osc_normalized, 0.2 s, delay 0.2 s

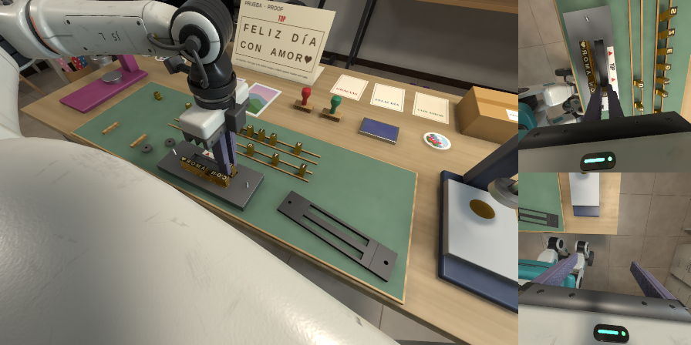R 270 -336 1039, 0 0 -100, 0 -100 0, 128. L 330 266 819, 0 0 -100, 99 12 0, 13. Base. Head 35 53. Camera 131 43 1178, 49 35 -80, 58 -82 0

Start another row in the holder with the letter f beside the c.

[0.000, 0.000, 0.000, 0.000, 0.000, 0.000, -1.00, -0.003, -0.005, -0.030, 0.000, 0.000, 0.000, 0.89, 0.000, 0.000, 0.000, 0.000, 0.000]
